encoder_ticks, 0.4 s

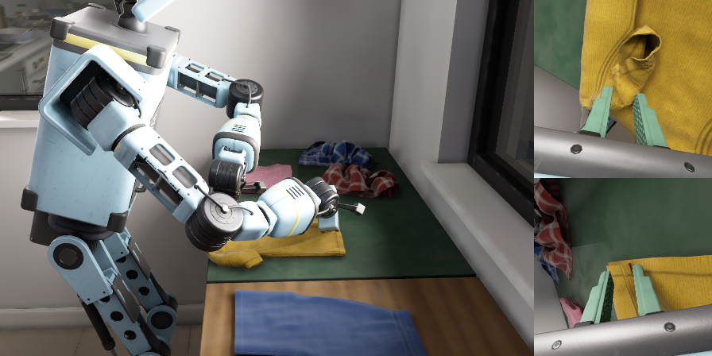R joints 62 26 -60 79 76 -43 39, 567 -34 837, 30 70 -64, 0 -67 -74, 24. L joints 92 -18 -111 82 85 -102 106, 283 -60 843, -1 51 -86, 2 -86 -51, 26. Torso joints 475. Base. Camera 333 -1433 1533, 3 92 -38, 100 -4 0
2748,2339,1367,2945,2915,1555,2490,24,3093,1842,780,2980,3017,890,3249,26,475,0,0,2048

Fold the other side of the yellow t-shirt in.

2804,2370,1331,3005,2813,1462,2600,31,3106,1889,835,3059,2989,924,3266,34,475,0,0,2048
